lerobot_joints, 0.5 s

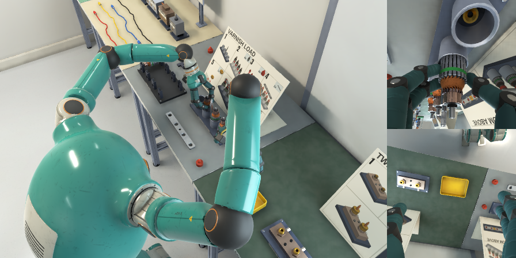R joints 37 136 25 106 -36 103 130, 328 -292 362, 0 0 -100, 0 100 0, 126, tips 0 -75 146, 12 74 147, -12 74 147. L joints 100 62 -66 86 -70 68 46, 585 97 85, 3 -51 -86, 100 5 1, 30, tips 0 27 145, 12 -22 146, -12 -19 146. Torso joints 386. Base. Camera -135 -647 1144, 42 49 -76, 73 -68 -4
{"right_j1.pos": 36.8, "right_j2.pos": 136.0, "right_j3.pos": 24.6, "right_j4.pos": 106.5, "right_j5.pos": -36.2, "right_j6.pos": 103.1, "right_j7.pos": 130.0, "right_grip.pos": 100, "right_thumb_x.pos": 0.0, "right_thumb_y.pos": -74.9, "right_thumb_z.pos": 145.6, "right_index_x.pos": 11.5, "right_index_y.pos": 73.6, "right_index_z.pos": 146.7, "right_middle_x.pos": -11.5, "right_middle_y.pos": 73.6, "right_middle_z.pos": 146.7, "left_j1.pos": 100.4, "left_j2.pos": 61.5, "left_j3.pos": -66.1, "left_j4.pos": 86.3, "left_j5.pos": -70.1, "left_j6.pos": 67.7, "left_j7.pos": 46.0, "left_grip.pos": 24, "left_thumb_x.pos": 0.0, "left_thumb_y.pos": 26.8, "left_thumb_z.pos": 144.7, "left_index_x.pos": 11.5, "left_index_y.pos": -21.8, "left_index_z.pos": 146.4, "left_middle_x.pos": -11.5, "left_middle_y.pos": -19.5, "left_middle_z.pos": 146.0, "t1.pos": 386.2, "forward.pos": 0.0, "left.pos": 0.0, "turn_left.pos": 0.0}

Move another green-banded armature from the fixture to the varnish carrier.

{"right_j1.pos": 36.8, "right_j2.pos": 135.9, "right_j3.pos": 24.6, "right_j4.pos": 106.5, "right_j5.pos": -36.2, "right_j6.pos": 103.1, "right_j7.pos": 130.0, "right_grip.pos": 100, "right_thumb_x.pos": 0.0, "right_thumb_y.pos": -74.9, "right_thumb_z.pos": 145.6, "right_index_x.pos": 11.5, "right_index_y.pos": 73.6, "right_index_z.pos": 146.8, "right_middle_x.pos": -11.5, "right_middle_y.pos": 73.6, "right_middle_z.pos": 146.8, "left_j1.pos": 99.7, "left_j2.pos": 61.4, "left_j3.pos": -66.3, "left_j4.pos": 86.4, "left_j5.pos": -70.5, "left_j6.pos": 67.1, "left_j7.pos": 45.7, "left_grip.pos": 13, "left_thumb_x.pos": 0.0, "left_thumb_y.pos": 7.8, "left_thumb_z.pos": 137.7, "left_index_x.pos": 11.5, "left_index_y.pos": -5.8, "left_index_z.pos": 140.3, "left_middle_x.pos": -11.5, "left_middle_y.pos": -4.5, "left_middle_z.pos": 141.0, "t1.pos": 386.3, "forward.pos": 0.0, "left.pos": 0.1, "turn_left.pos": 0.0}
